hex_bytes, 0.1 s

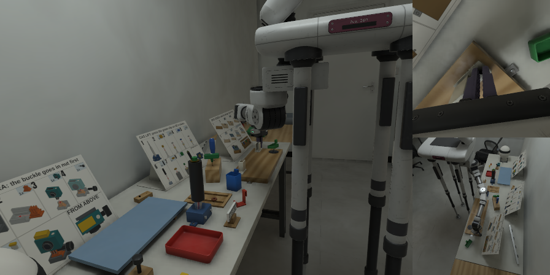R 319 471 1655, 0 100 0, 84 0 54, 7. Base. Camera 517, -2 23 97, 100 7 0

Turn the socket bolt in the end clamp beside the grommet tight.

800800800801802A88FF8800800800
